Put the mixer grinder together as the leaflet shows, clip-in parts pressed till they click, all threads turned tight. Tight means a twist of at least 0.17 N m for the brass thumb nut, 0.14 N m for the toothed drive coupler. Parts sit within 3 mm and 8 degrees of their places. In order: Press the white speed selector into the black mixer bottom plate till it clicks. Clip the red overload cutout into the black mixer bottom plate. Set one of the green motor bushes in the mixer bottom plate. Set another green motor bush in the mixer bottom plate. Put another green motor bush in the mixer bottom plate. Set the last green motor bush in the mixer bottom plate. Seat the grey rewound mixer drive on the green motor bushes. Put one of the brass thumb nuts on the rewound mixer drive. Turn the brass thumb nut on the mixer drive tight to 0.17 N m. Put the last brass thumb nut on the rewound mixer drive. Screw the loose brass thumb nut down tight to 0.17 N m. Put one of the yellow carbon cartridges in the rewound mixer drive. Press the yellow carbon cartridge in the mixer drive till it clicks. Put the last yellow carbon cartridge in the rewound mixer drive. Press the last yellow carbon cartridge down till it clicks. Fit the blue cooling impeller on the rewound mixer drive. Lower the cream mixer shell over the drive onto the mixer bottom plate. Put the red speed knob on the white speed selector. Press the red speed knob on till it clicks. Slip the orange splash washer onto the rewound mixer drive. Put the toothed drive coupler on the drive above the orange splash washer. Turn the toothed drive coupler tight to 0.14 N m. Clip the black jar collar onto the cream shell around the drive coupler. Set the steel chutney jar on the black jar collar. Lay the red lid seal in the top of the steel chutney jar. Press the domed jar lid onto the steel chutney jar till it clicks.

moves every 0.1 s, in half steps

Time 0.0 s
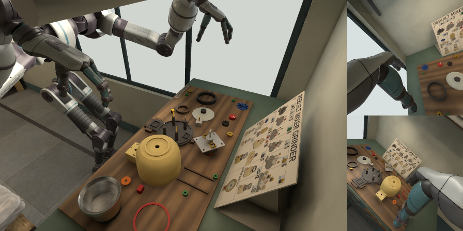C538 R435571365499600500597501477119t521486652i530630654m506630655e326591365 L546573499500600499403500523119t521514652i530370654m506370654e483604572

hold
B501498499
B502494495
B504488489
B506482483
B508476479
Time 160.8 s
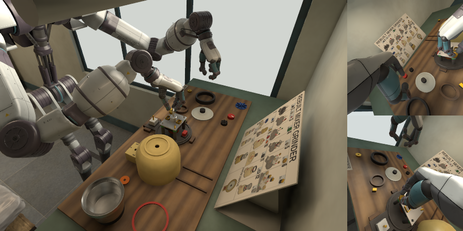C538 R494623424499600498598501520005t521545654i533570655m509571655e381608359 L538605461500600500449500586013t524465633i526418636m509445592e465608560

R504500497504400500500
R504498497504398500500
R502498497503398502500
R502500497503400502500
R503502499503402502500
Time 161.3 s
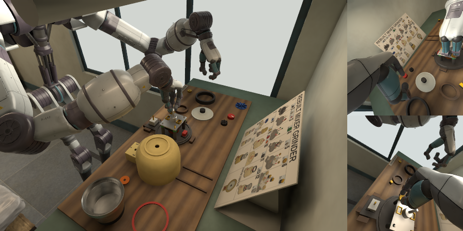C538 R494623423499600499548501588005t521545654i533570655m509571655e386597354 L538605461500600500449500586013t524465633i526418636m509445592e465608560

R503508502503430502500
R503514502502470501500
R500516500500524500500
R497510498500568500500
R496508495500592500500
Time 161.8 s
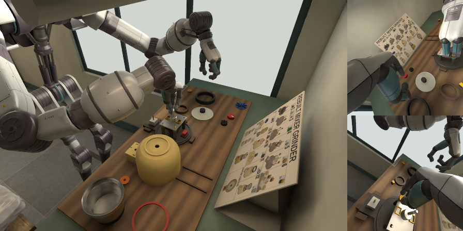C538 R495624424500600500554500584004t521546653i533570655m509570654e387597355 L538605462500600500449500586013t524465633i526418636m509445592e465608560

R497508498500598500500
R497510501500598500500m500501501
R496510503500600500500
R496510503500602500500
R496510503500602500500
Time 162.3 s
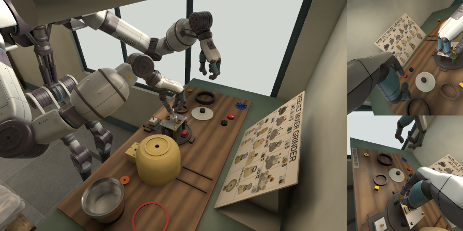C538 R494624424500600500597500524005t521546653i533570655m509571654e380605356 L538605461500600500449500586013t524465633i526418636m509445592e465608560

R498510503500602500500
R498510503499602502500e540532564
R500510504497576501500m501500502e538514547
R500510504497538501500
hold
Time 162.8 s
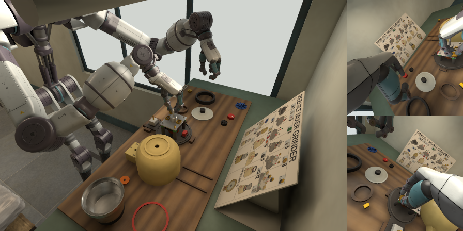C538 R495624424501600500590499456005t521546653i533570655m509571654e386611367 L538605461500600500449500586013t524465633i526418636m509445592e465608560

Rm500500502
hold
R498508503
R498500503
R499492502502488501500
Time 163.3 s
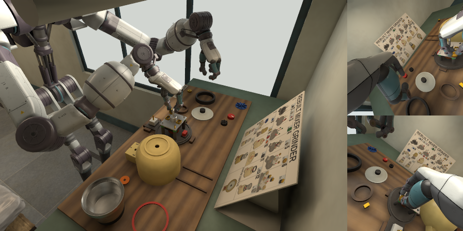C538 R494624424500600499590499457005t521546653i533570655m509571656e387611367 L538605461500600500449500586013t524465633i526418636m509445592e465608560

R500492500502454501500
R499494497502420501500m500500499
R497498496502402501500
R498498495503400499500e471454438
R502498497503400499500
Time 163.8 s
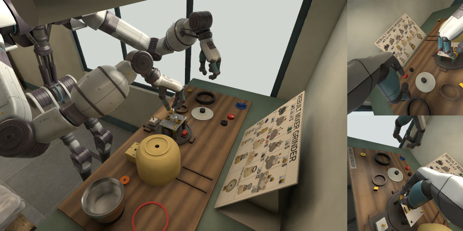C538 R494623424499600498596501526005t521546653i533570655m509571655e381604356 L538605461500600500449500586013t524465633i526418636m509445592e465608560

R504498497504400500500
R504500497503400502500
R504500497503402502500
R503500499503402502500
R502504501503410502500
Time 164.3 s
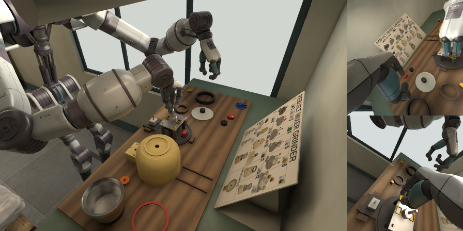C538 R494623423500600499543501590005t521546653i533570655m509571655e387594352 L538605461500600500449500586013t524465633i526418636m509445592e465608560

R503510499502442501500
R502516501502484501500
R500512500500538500500
R498510499499578502500
R497508498500596500500e442544488
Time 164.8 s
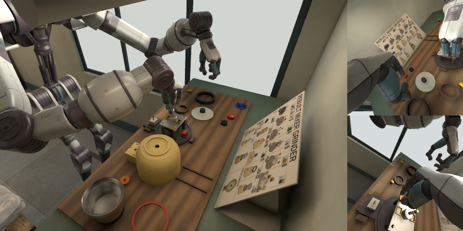C538 R495624424499600499551501586004t521546653i533570655m509569654e387594352 L538605462500600500449500586013t524465633i526418636m509445592e465608560

R496510500500598500500m500502501e449566513
R497510501500600500500m500502501e461568524
R497510501500602500500e478556531
R497510501500602500500
R498510503500602500500
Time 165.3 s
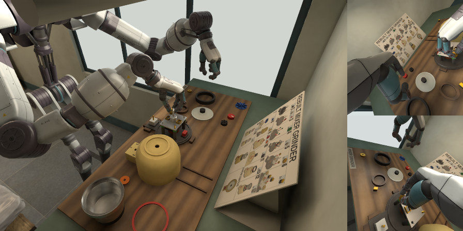C538 R494624424500600501600500510005t521546653i533570655m509571654e379608358 L538605461500600500449500586013t524465633i526418636m509445592e465607560

R498510503500602500500m500501502
R500508504497596501500
R500500504497564501500
R500492504499522502500
R500490500499468502500e492482470
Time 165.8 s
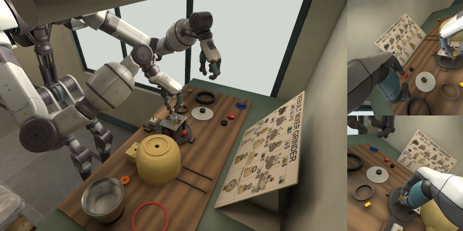C538 R494623425500600500592500460005t521545653i533570655m509571655e386615371 L538605462500600500449500586013t524465633i526418636m509445592e465608560

R499492497500426500500e471468438
R498496495500404500500
R498498495503398499500m500499499
R502498497503398499500
R504500497504400500500
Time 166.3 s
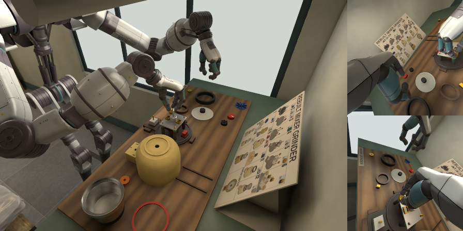C538 R494623424500600498592501540005t521545653i533570655m509571655e380605356 L538605461500600500449500586013t524465633i526418636m509445592e465608560

R503500499503400502500
R502498497503400502500
R504500497503400502500
R503502499503406502500
R503510502502436501500
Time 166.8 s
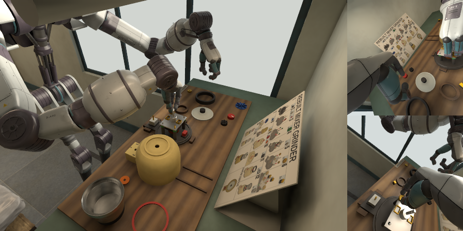C538 R494623423500600500532501595005t521545653i533570655m509571655e389596355 L538605461500600500449500586013t524465633i526418636m509445592e465608560

R502516501502478501500
R497516501501534503500
R497508498499576502500
R497508498500596500500
R496510500501598498500m500501501
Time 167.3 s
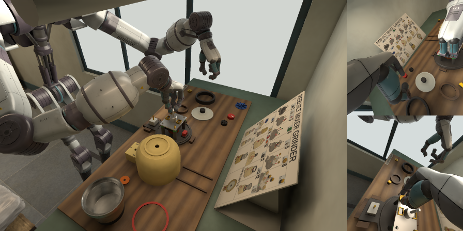C538 R495624424499600500563501577005t521545653i533570655m509570654e384599354 L538605461500600500449500586013t524465633i526418636m509445592e465608560

R496510500500598500500
R497510501500600500500
R496510503500602500500m501501502
R498510503498602499500
R498510503499602502500
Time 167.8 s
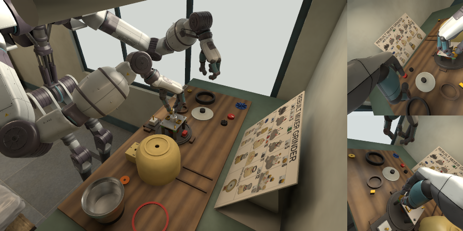C538 R494624424500600500600500503005t521545654i533570655m509571654e380608359 L538605461500600500449500586013t524465633i526418636m509445592e465608560

R499510506499598502500e542530565
R497510505499568502500e533514544
R497510505497530501500e517504519
Re504502505
Rm500500502
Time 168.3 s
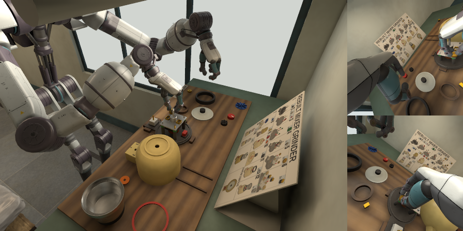C538 R494624424500600499590499457005t521545654i533570655m510572655e386611367 L538605461500600500449500586013t524465633i526418636m509445592e465608560

hold
Rm499499501
R499504502
R499494502502498501500
R500492500502470501500
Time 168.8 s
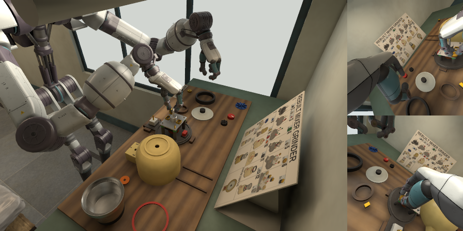C538 R494623424500600499591500459005t521545654i533570655m509571656e387611367 L538605461500600500449500586013t524465633i526418636m509445592e465608560

R499494497502434501500m500500499
R498498495502408501500
R498498495502400501500e465456435
R502498497503398499500
R504498497504398500500
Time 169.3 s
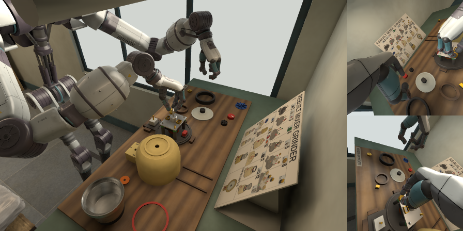C538 R494623424499600498593501537005t521545654i533570655m509571655e381602354 L538605461500600500449500586013t524465633i526418636m509445592e465607560

R503500499504400500500
R504498497504404500500
R503500499503404502500
R503502499503402502500
R502508501502426501500
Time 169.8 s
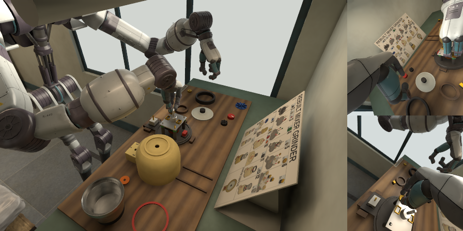C538 R494623423500600500535500594005t521545654i533570655m509571655e388593353 L538605461500600500449500586013t524465633i526418636m509445592e465607560

R502514501502464501500
R500514500501518503500
R498510499499564502500
R497508498500592500500
R497508498500598500500m501502501e444560501
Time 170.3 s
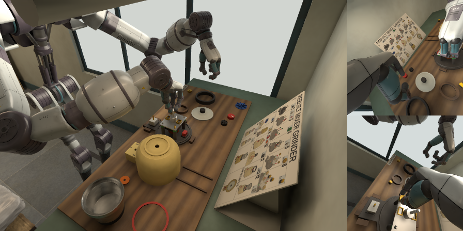C538 R494624424499600500566501576005t521545654i533570655m509571654e385595352 L538605461500600500449500586013t524465633i526418636m509445592e465607560

R498510499500600500500m501501501e456570521
R499510502500600500500e471564532
R496510503498602499500
R496510503498602499500m500500502
R498510503500602500500
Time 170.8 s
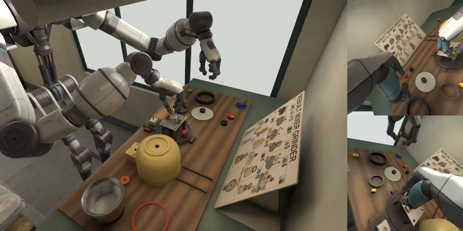C538 R494624424500600500600500500005t521545654i533570655m509571654e380609360 L538605461500600500449500586013t524465633i526418636m509445592e465607560

R498510503499602502500m500500502
R500504504499578502500
R499494506497540501500
R499492502497488501500e501488487
R498492499500442500500m500501501e478472449
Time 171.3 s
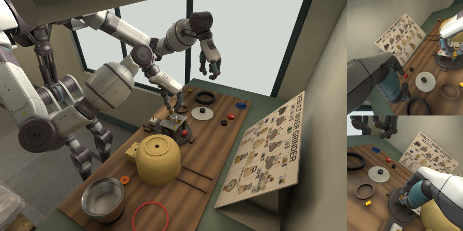C538 R494623425499600499594500467005t521545654i533570655m509571656e386614370 L538605462500600500449500586013t524465633i526418636m509445592e465608560

R498494495500412500500m500500499
R498498495502400501500
R502498497503398499500
R504498497504398500500
R504498497504400500500
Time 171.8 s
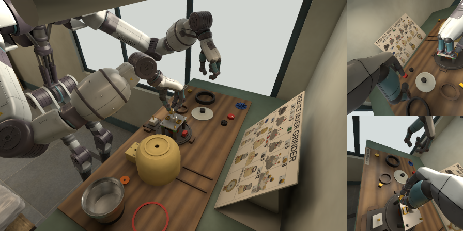C538 R494623424499600498587501549005t521545654i533570655m509571655e380604355 L538605461500600500449500586013t524465633i526418636m509445592e465608560

R502498497503400502500
R502500497503400502500
R503502499503400502500
R503506502503422502500
R502514501502460501500
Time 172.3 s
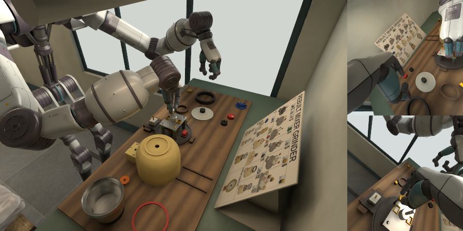C538 R495624424500600500528500596005t521545654i533570655m509571655e390595356 L538605461500600500449500586013t524465633i526418636m509445592e465607560

R500514500502512501500
R497510498500562500500
R497510498499590502500
R497510498500598500500
R498510499500598500500
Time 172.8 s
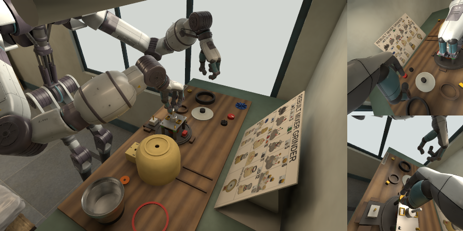C538 R494624424499600500576500565005t521545653i533570655m509571654e383600353 L538605461500600500449500586013t524465633i526418636m509445592e465608560

R498510499500600500500
R497510501500602500500m499499501
R497510501498604499500
R497510501497602501500
R497512501499602502500e537536564
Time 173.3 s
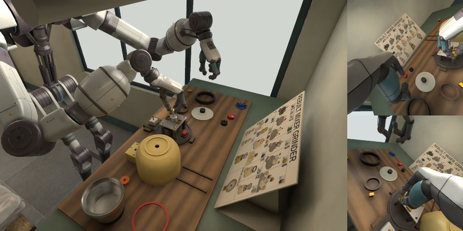C538 R495624424500600500599500484005t521545653i533570655m509572655e381609361 L538605461500600500449500586013t524465633i526418636m509445592e465608560

R498512499499582502500e536520550
R497512501497546501500m500498501e521508528
hold
hold
Rm500497500
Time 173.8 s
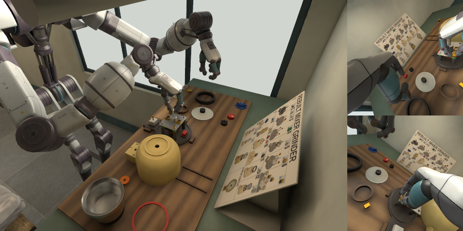C538 R495624424501600499590499457006t521545653i533570655m509572655e387611368 L538605461500600500449500586013t524465633i526418636m509445592e465608560

R497510498t500499500i500501500m500497500
R495504497t500495500i500505500m500501500
R495496497501498503500t500492500i500508500m500506500
R495496497502476501500t500490500i500510500m499510499
R497496496502452501500m499510499
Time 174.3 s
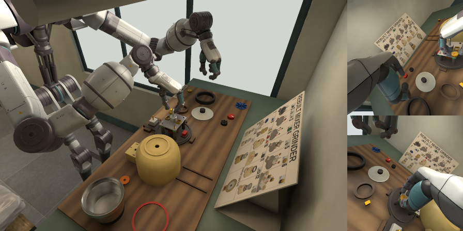C538 R494624424500600499594500467023t521537654i533579655m509580655e386611366 L538605461500600500449500586013t524465633i526418636m509445592e465608560

R497498496502438501500m500505500
R499498497502436501500m500501500e474472451
R501498498503436499500m500499500
R503498499503434499500
R503500499503434499500
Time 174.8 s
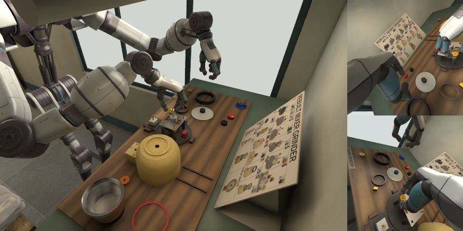C538 R494623424499600499597501522028t521534653i533582655m509582655e380604355 L538605461500600500449500586013t524465633i526418636m509445592e465608560

R501500498503438499500
R501510498503460499500
R501520498
R500522500
R500514500502500501500
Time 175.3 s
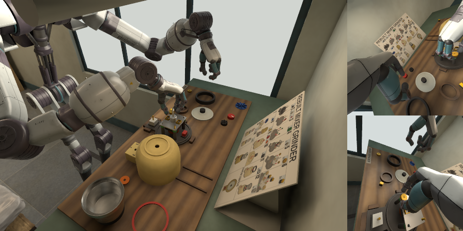C538 R494627423500600500590500544028t521534653i533582655m509582655e379602353 L538605461500600500449500586013t524465633i526418636m509445592e465608560

hold
hold
hold
R500502500t500503500i500497500m500498500
R499504502500498500500t500506500i500494500m500495500
Ri500493500m500495500
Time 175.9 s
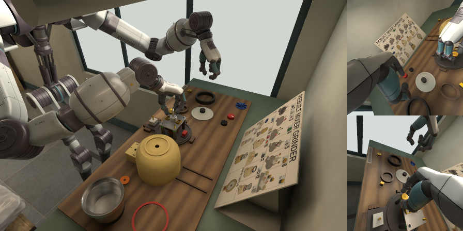C538 R494627424499600500589500545021t521538654i533578655m509579655e379603353 L538605461500600500449500586013t524465633i526418636m509445592e465608560

R500502500500502500500t500505500i500493500m500495500
R500502500500504500500t501500500i500493500m500495500
R500502500500510500500t500502499i500497499m500499499
R500502500500524500500t502514496i499493497m500495497
R498502499500540500500t503527491i498488495m500490495
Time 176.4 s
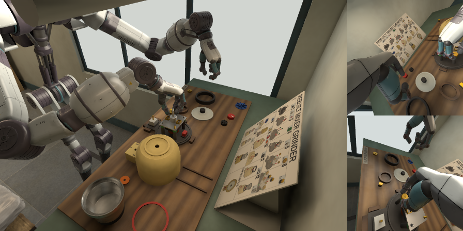C538 R494628424499600500593500538016t521538653i534574655m509576654e378604353 L538605461500600500449500586013t524465633i526418636m509445592e465608560

R497500501498552499500t505535487i497484494m499485494
R499500502498558499500i497484494
R500500500498560499500t506529490i497485495m499486494e515520531
R500500500500560500500t508531488i497484494m499484493
R502500501499560502500t510531488
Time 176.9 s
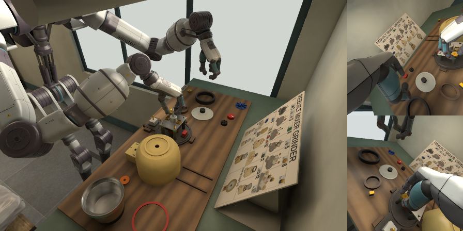C538 R494628424500600501599500485012t516542653i535572655m508576654e380610360 L538605461500600500449500586013t524465633i526418636m509445592e465607560

R501500503497558501500
R502500501497538501500t511530488
R500500500
Rt510528489i496488495m500484493
Rt510529489i496487495
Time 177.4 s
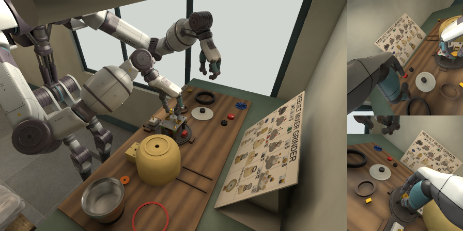C538 R494628424500600500593500464011t519542653i535571654m507577655e383613366 L538605461500600500449500586013t524465633i526418636m509445592e465608560

Rt509530488i495486494m500483492
Rt504516495i498493497m500491496
Rt499500500i501500500m500499500
R499500497500502500500t499500500i501500500m500501500
Rt499500500i500501500
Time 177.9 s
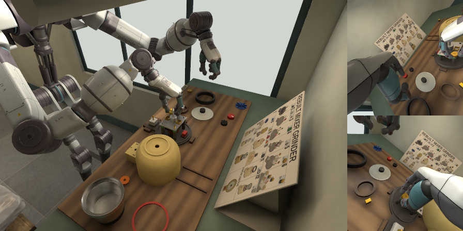C538 R494627424500600500593500464015t519540653i536572655m507579655e384613366 L538605461500600500449500586013t524465633i526418636m509445592e465608560

Rt500500499m500501500
Ri499501500
Rt500496500i500505500m500505500
Rt501493500i500510499m501507499
Rt502494500i499510499m501507499
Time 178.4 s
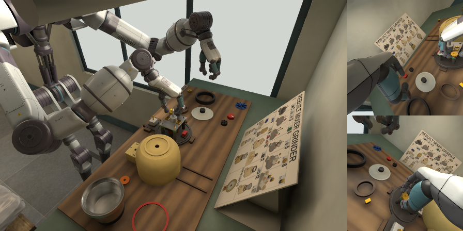C538 R494627424500600500593500464023t519537653i536578654m508583655e384613366 L538605461500600500449500586013t524465633i526418636m509445592e465608560

Rt502497500i498506500m501503500
R500500500500482500500i498500501m501499501
R500500500500454500500i499498501m501496501e481478460
R501498498500430500500m500496500
R500498496502420501500
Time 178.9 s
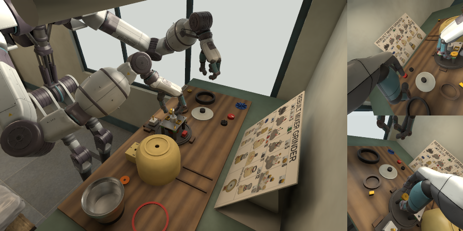C538 R494627424499600499599500489028t521534653i533582655m509583655e381609360 L538605461500600500449500586013t524465633i526418636m509445592e465608560

R500500496502418501500
R502500497503420499500
R503498499503436499500
R501498498503466499500
hold
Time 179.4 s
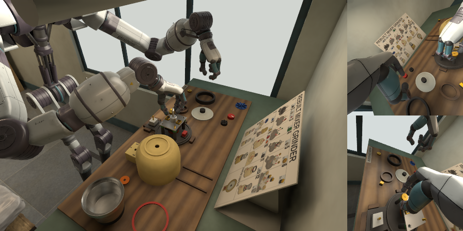C538 R494627424500600499589501545028t521534653i533582655m509582654e379602352 L538605461500600500449500586013t524465633i526418636m509445592e465608560

hold
R500498500502500501500
hold
hold
R501500498i500498500m500498500
